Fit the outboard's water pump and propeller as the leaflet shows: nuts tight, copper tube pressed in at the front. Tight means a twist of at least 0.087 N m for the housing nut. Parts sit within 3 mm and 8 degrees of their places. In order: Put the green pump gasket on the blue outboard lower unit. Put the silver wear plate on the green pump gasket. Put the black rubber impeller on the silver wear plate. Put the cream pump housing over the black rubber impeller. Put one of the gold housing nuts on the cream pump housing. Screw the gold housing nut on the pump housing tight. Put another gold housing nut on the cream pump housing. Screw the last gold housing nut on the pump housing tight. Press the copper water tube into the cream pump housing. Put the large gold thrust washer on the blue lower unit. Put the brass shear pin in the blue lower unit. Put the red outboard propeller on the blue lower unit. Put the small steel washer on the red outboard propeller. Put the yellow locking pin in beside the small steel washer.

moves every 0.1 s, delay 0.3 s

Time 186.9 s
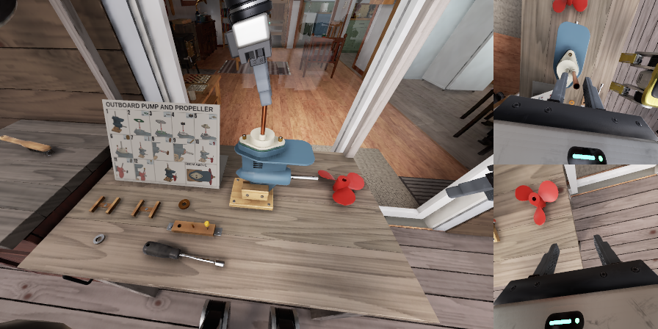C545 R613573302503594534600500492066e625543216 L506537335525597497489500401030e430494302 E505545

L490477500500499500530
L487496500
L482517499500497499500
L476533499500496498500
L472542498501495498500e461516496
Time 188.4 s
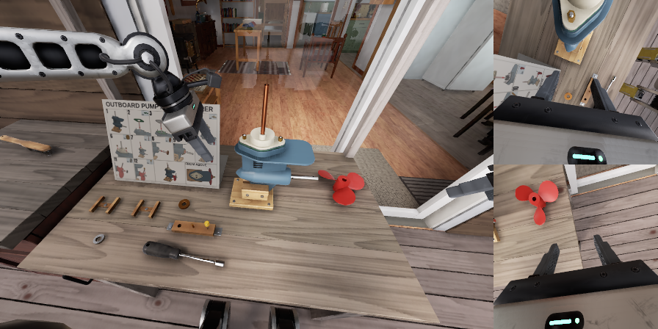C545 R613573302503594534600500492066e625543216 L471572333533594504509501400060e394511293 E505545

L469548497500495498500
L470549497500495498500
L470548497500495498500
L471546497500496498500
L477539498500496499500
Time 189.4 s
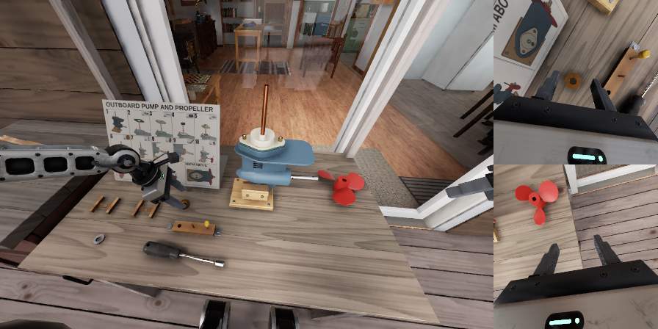C545 R613573302503594534600500492066e625543216 L442620329539591510524500403060e378533279 E505545

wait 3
L501508501
L502516501e506503509
L501519500e506502509
L500515500e505504507
L500509500e502503503
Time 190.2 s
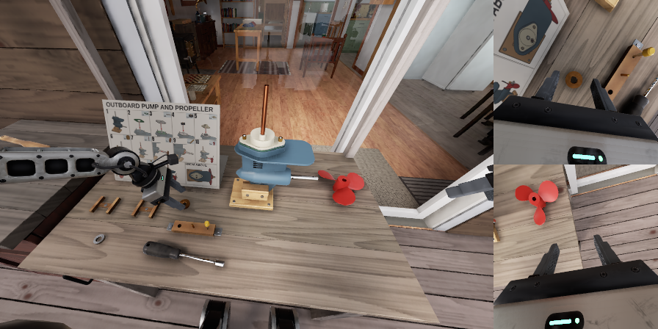C545 R613573302503594534600500492066e625543216 L442621330540591510524500403060e378534279 E505545

Le500501500
hold
hold
hold
L500500500500500500460
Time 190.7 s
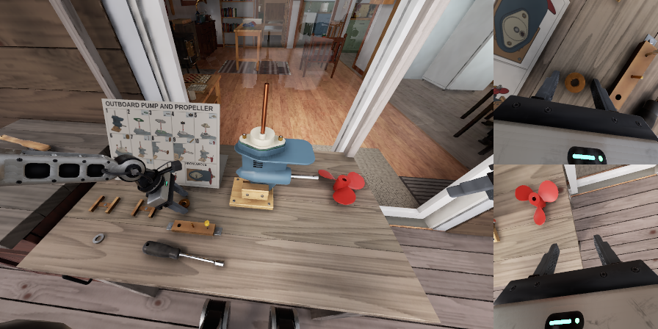C545 R613573302503594534600500492066e625543216 L443627330540591510524500403060e380535282 E505545

L500500500500500500460
L500500500500500500460
L500500500500500500490
L500500500500500500490
L500500500500500500490
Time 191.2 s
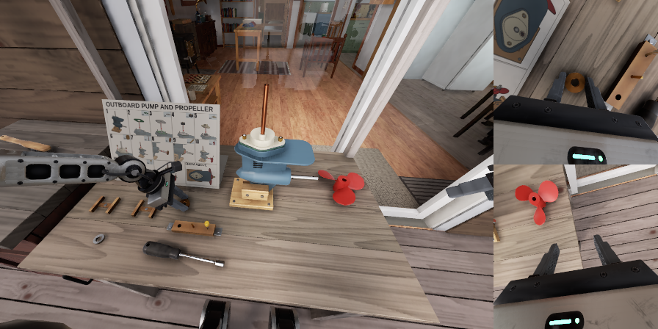C545 R613573302503594534600500492066e625543216 L443627330539591510525500403037e380535282 E505545

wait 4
L500489500
L502480500501501500500
L511480500504504500500
L523488498507508500500
L536493496510512501500e509503511
L545494493511515502500
L551495488510517503500
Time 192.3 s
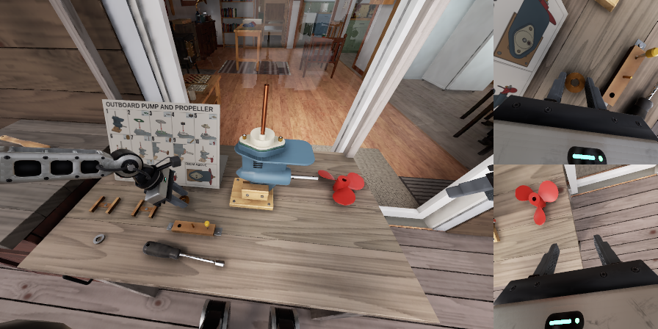C545 R613573302503594534600500492066e625543216 L444621330540591511522502403037e379533280 E505545

L554496484507517503500
L554496480504516503500
L553496477500516503500e538500532
L552496474497515503500e542498531
L551496471494514503500e544498528
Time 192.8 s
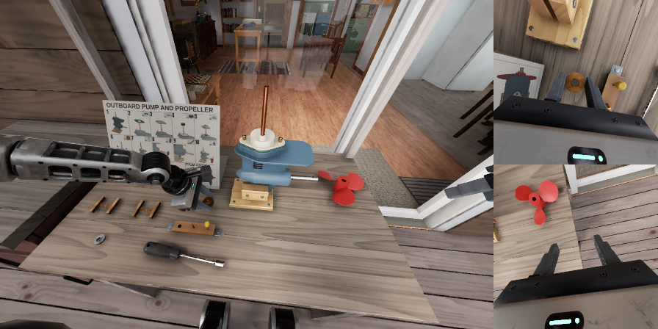C545 R613574302503594534600500492066e625543216 L469619325540590516494520402037e388535291 E505545

L548497469491513502500
L544498470489512501500
L536503474489510500500
L526510480491507499500
L514518489495503499500
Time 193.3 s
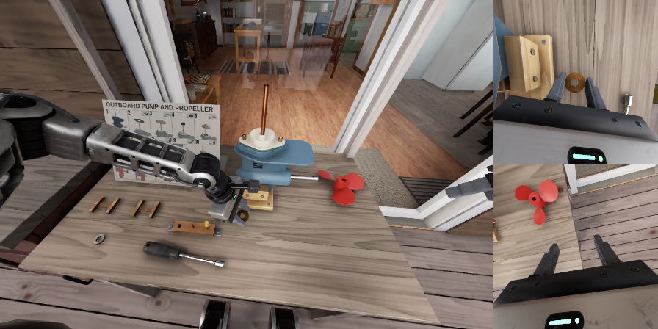C545 R613573302503594534600500492066e625543216 L497616310537593498467512406037e411535307 E505545

L504522496
L500516499
hold
hold
hold
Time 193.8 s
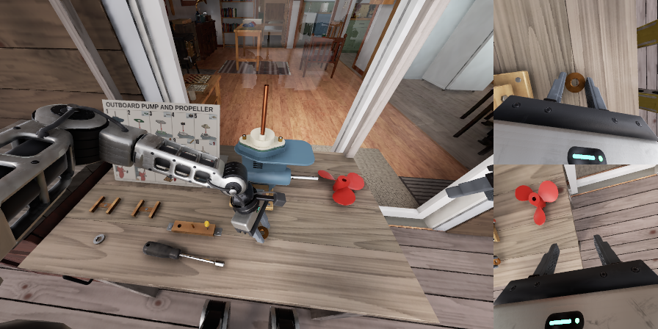C545 R613573302503594534600500492066e625543216 L509623302536592482457500410037e423542310 E505545

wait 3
L500503501500501500500
L500506501
L500508500
L500507500
L500504500
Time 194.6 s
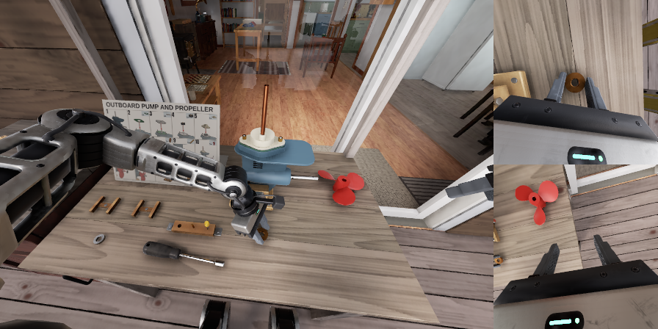C545 R613573302503594534600500492066e625543216 L509626302536592482456500410037e424544310 E505545

hold
hold
L499501500500500500515
hold
hold
hold
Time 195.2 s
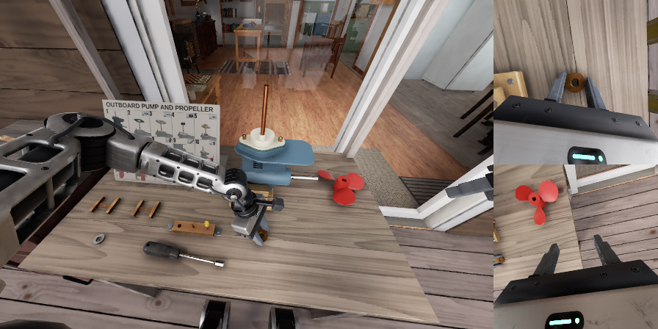C545 R613573302503594534600500492066e625543216 L509628302536592482456500410037e424545310 E505545

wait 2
R488505502500495501500 L495489502
R475510504500489503494 L489476504e488481500
R463515506500483504500 L486469506500499500500
R455520507500479505500e503486511 L482470506499496501500
R447523507501476507500e504481513 L474475506498491504500
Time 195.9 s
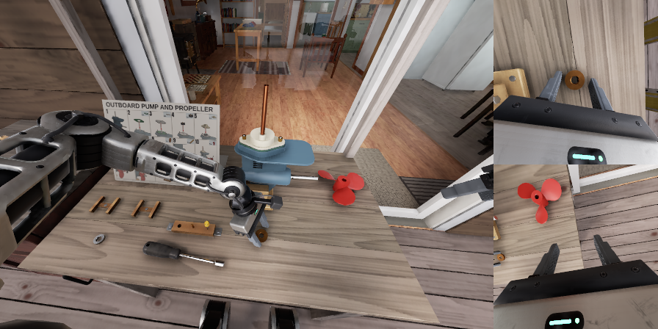C545 R609575303500594534600501497066e625542216 L507624303536592482456500410052e423544310 E505545

R443524506502474508500e504481519 L466481505498485507500
R442524505504474509500 L457483504497480509500
R441524504505474509500 L449482505497476509500
R441524502506475510500 L444481505498473509500
R441523501507476510500 L443480506499472509500
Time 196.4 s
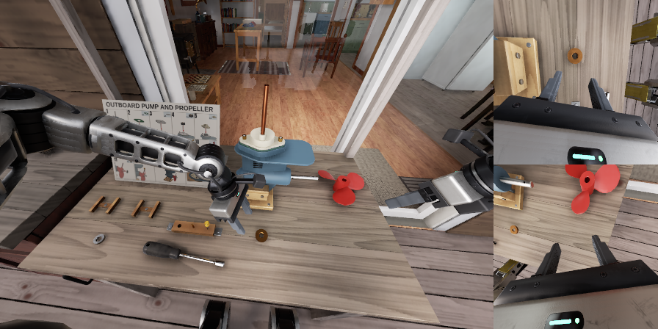C545 R586585306479593531594511533060e626535223 L495612305533593485469496405052e411532307 E505545

R442523500509477511500e497500538 L444480506500472508500
R442523499510477511500e494507540 L443480506500472507500
R442523498510478512500 L443479506501472506500
R442522498511479513500 L443479506502472506500
R442522496512480513500 L443480506503471505500
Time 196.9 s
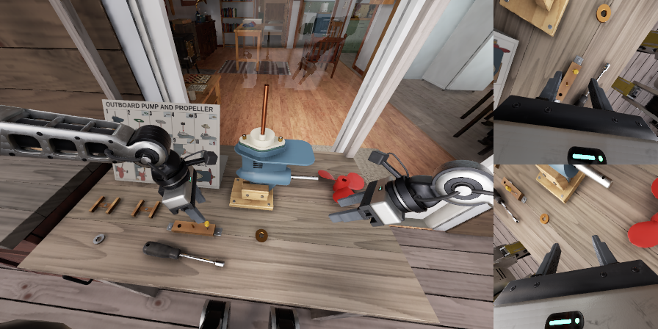C545 R551599307447582523563519576060e626530241 L463600308522597498524492403052e388524290 E505545

R444522495513481513500 L443480507503471503500
R447522495513483513500 L443479507504471502500
R452521495513485512500 L443479508505471501500
R462518495510489510500 L443479508506471500500
R474515496507493507500 L443479508507471499500e497523458
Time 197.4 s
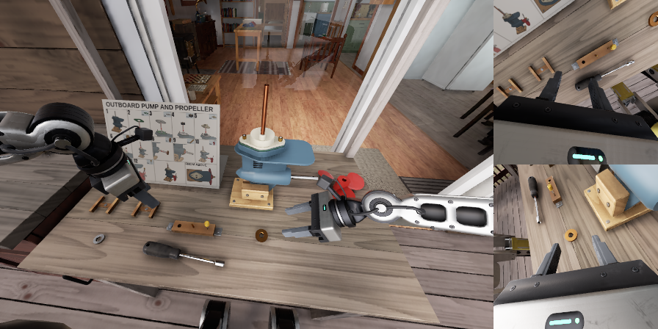C545 R520611305423563513526511596060e618540263 L432588311513598512571499429052e371527262 E505545

R487509498504497504500 L447479507507473498500
L453481507507476497500
L461485505505481497500
R500500500 L471489504504486497500
L484494502503492499500
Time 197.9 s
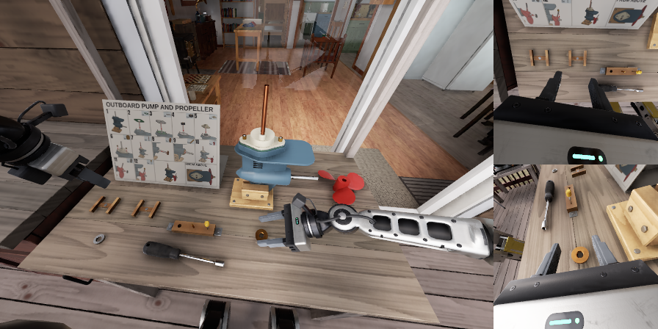C545 R505619303414550509510500599060e610560267 L404577315505596528597502474052e367538238 E505545

L494498501501497500500
hold
hold
hold
R499508501500499500500
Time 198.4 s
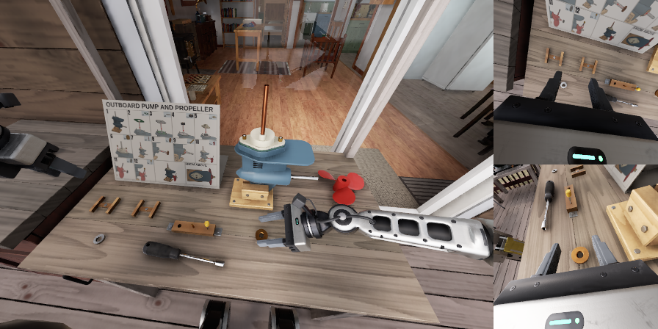C545 R505619303414550509511500599060e610560267 L393573316503594534600500492052e368542232 E505545

R499516502
R499518501
R500514500501500500500
R500508500
hold
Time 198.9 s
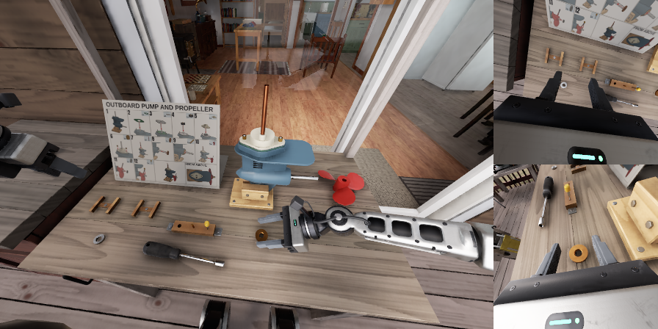C545 R505623303414550508510500600060e609563267 L393573316503594534600500491052e368542232 E505545

hold
R501500500500500500460
R501500500500500500460
R500500500500500500460
R500500500500500500490
R500500500500500500490
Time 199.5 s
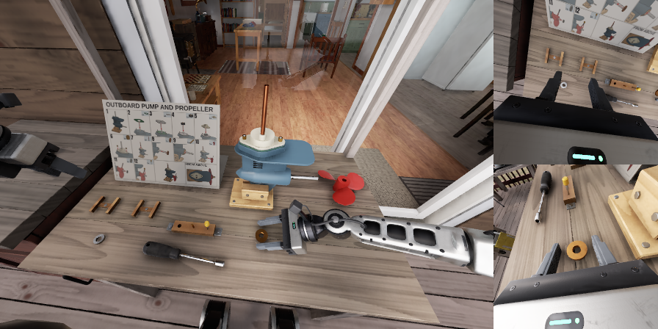C545 R505626303414550508509499600046e608566266 L393573316503594534600500491052e368542232 E505545

R500500500500500500490
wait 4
R500489500
R501477501499501500500
R506469502497504501500
R514468503494507502500
R526472505489513504500
R536477508485519507500
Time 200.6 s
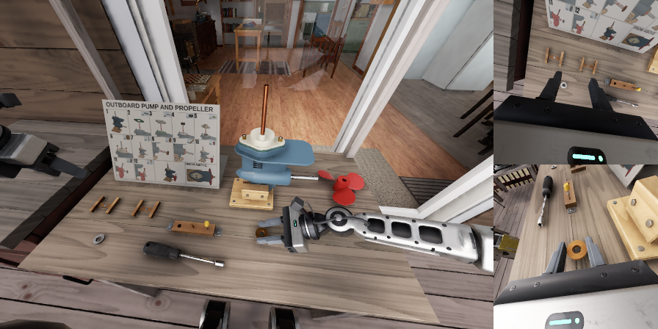C545 R505621303414550509510500600037e609562267 L393573316503594534600500491052e368542232 E505545

R542483510482523509500
R543488512481525510500
R542491514481526511500
R542493514481525513500
R541494515482525514500
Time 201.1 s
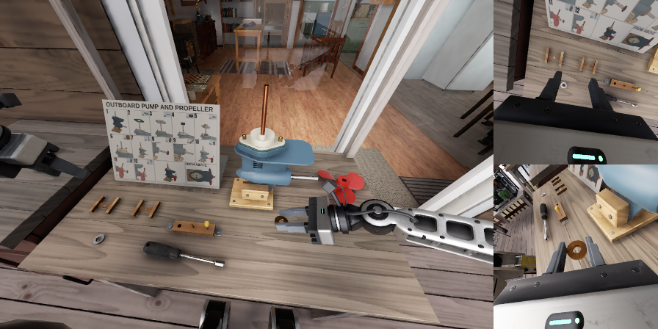C545 R520608307414546522536524590037e619552254 L393573316503594534600500491052e368542232 E505545

R539495516483525515500
R536495517484525516500
R535496518485525517500
R534496519486524518500
R533497519487524520500e501499491
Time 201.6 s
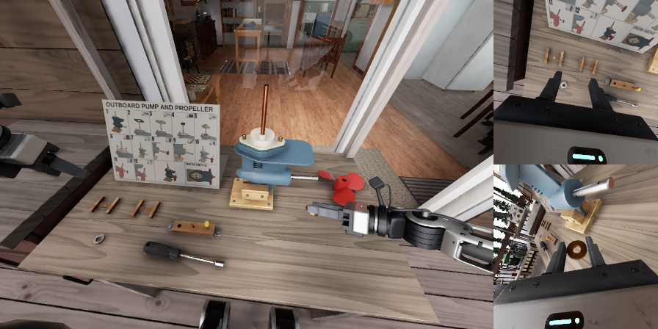C545 R543604314420538548560562551037e624548238 L393573316503594534600500491052e368542232 E505545

R530497519488524521500e499504493
R526497520489524522500e498509493
R521497521491523524500e495519493
R516497522493521524500
R505498520495518522500
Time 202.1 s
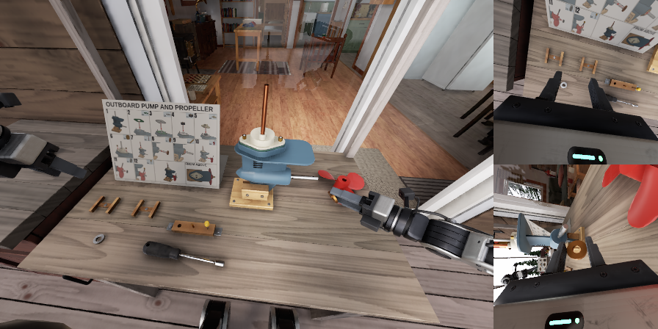C545 R561602324436528572545589506037e625548231 L393573316503594534600500491052e368542232 E505545

R493498517497515518500
R483499512498509511500
R478499507499504506500
R480498504
R486499501
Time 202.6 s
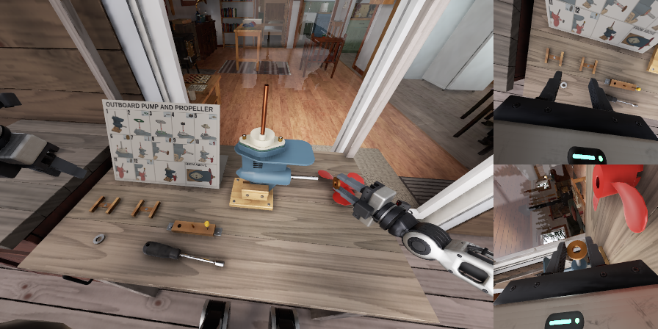C545 R566600335456516589504599485037e619564226 L393573316503594534600500491052e368542232 E505545

R492500501500501500500
R496500501
hold
hold
hold
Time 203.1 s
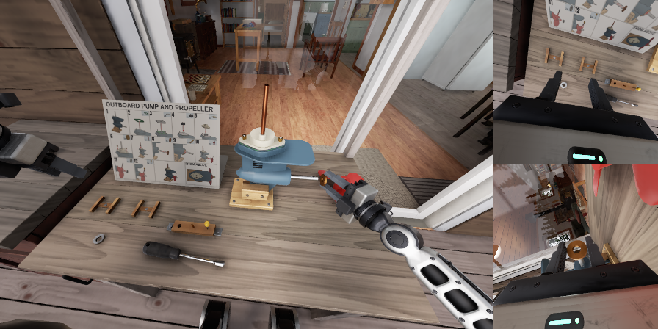C545 R557600337459515590498599483037e601587219 L393573316503594534600500491052e368542232 E505545

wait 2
R496499501
R491499502
R488499502
R486499502
R481499503
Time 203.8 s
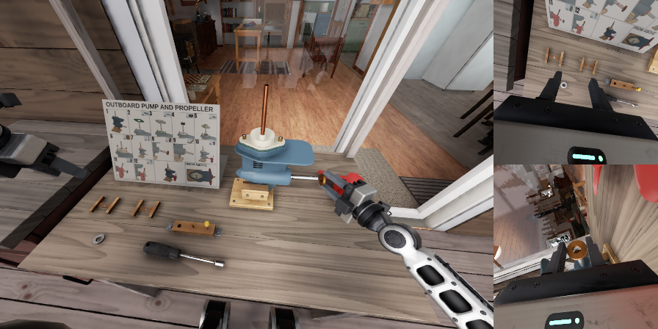C545 R556600337460515590498599483037e598589218 L393573316503594534600500491052e368542232 E505545

R475500503e467519502
R470500503e463519503
R469500503e463516503
R473500502e469511503
R479499502e477507503
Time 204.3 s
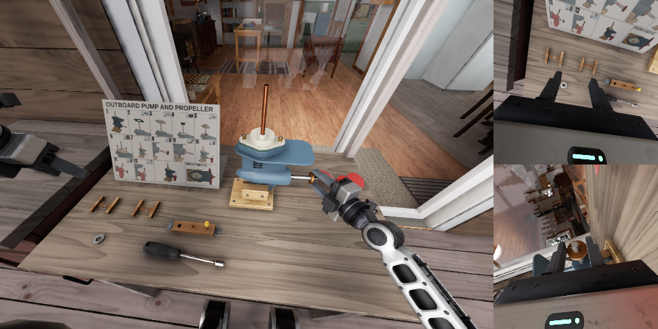C545 R547600339460515590498599483037e585598219 L393573316503594534600500491052e368542232 E505545

R484500501e483505502
R488500501e487504502
Re493502501
R498500500
R499500500500499500500
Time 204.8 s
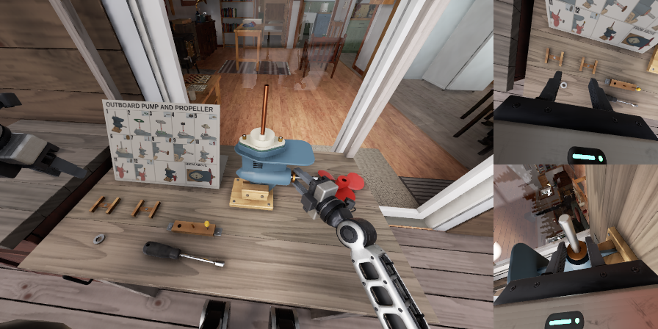C545 R534600340460515590498599483037e570603220 L393573316503594534600500491052e368542232 E505545

L500500500
hold
hold
R499500500500500500515
hold
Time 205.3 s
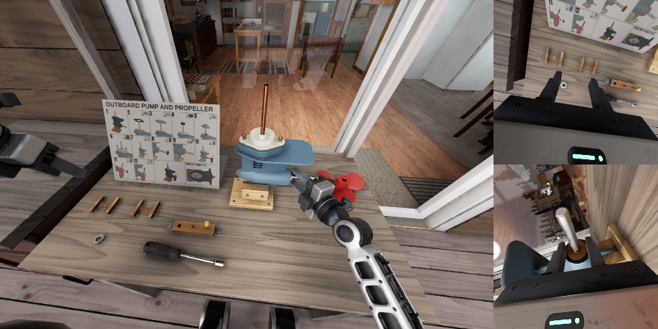C545 R532600340459515590499599483037e569604221 L393573316503594534600500491052e368542232 E505545

hold
hold
hold
hold
R505497487
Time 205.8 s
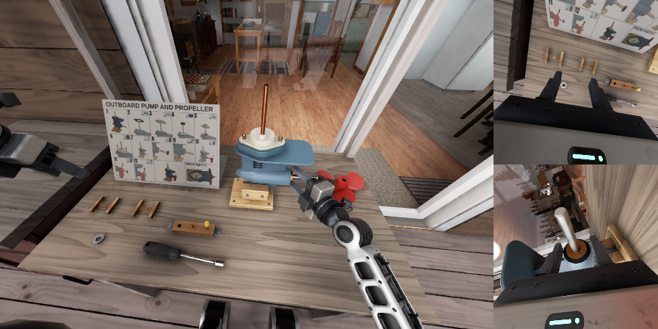C545 R532600340459515590499599483051e568604220 L393573316503594534600500491052e368542232 E505545

R510495474
R510496470500499499500e514490471
R504497473500497498472
R488499480500493494500
R472502486502488490500
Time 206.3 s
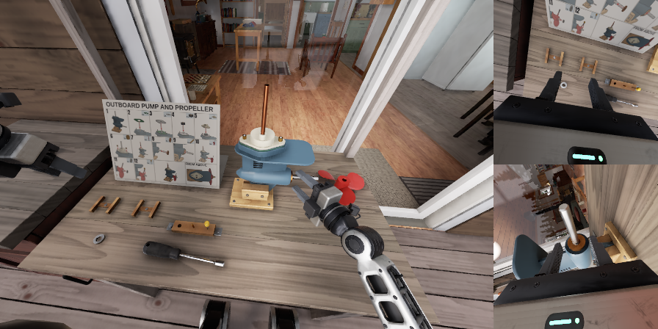C545 R535599333459515590499599483052e571602215 L393573316503594534600500491052e368542233 E505545

R458503488505482486500e521496515
R450503486508477483500e526495526
R448503486511475481500e528494535
R449504486514474480500e525494541
R451504487516475480500e516495543
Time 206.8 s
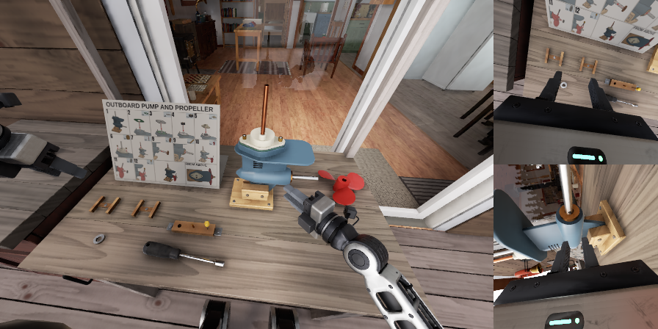C545 R522599323443519580519598490024e580599212 L393573316503594534600500491052e368542233 E505545

R453504487516475479500e507497544
R454505488515476477500
R455506489514477476500
R457507490512478474500
R459508490510479472500e472498550
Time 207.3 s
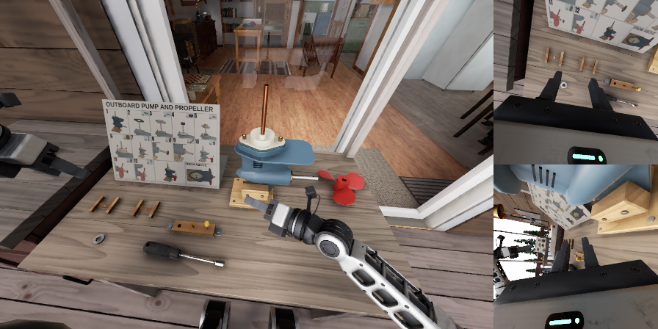C545 R495601316421528554550581532024e589596232 L393573316503594534600500491052e368542233 E505545

R461509491507481471500e464496551
R464509491504482470500e457490554
R468509492502484468500e451484554
R471510493500486467500e445477550
R475510494498489467500e440473542
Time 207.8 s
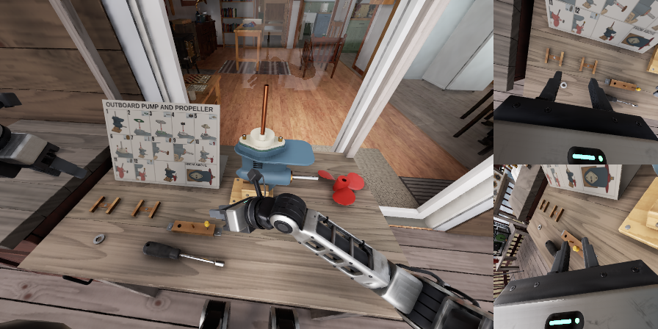C545 R472606310426560531562542566024e576596259 L393573316503594534600500491052e368542233 E505545

R479509494497491468500
R484509495497494474500
R490509497498497482500e465479513
R495506498499498490500
hold
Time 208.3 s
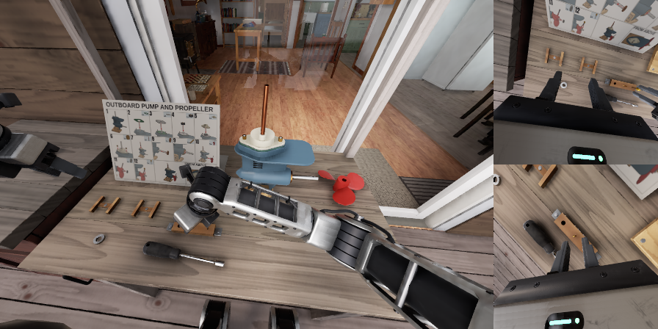C545 R458611307467593517560506580024e547584283 L393573316503594534600500491052e368542232 E505545

hold
hold
hold
hold
hold
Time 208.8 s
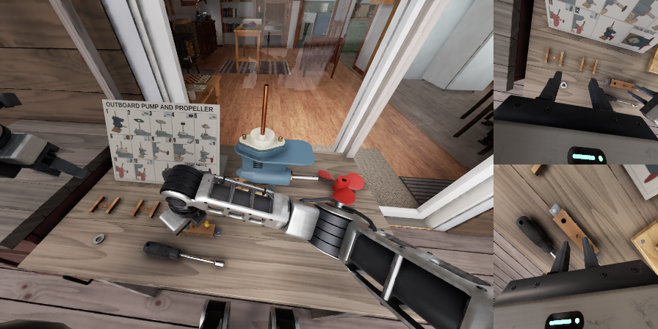C545 R456613306479597515558500582024e537578286 L393573316503594534600500491052e368542232 E505545

R500510501
R500519502
R501521502500501500500
R500516501
R500510500
hold
R500500500
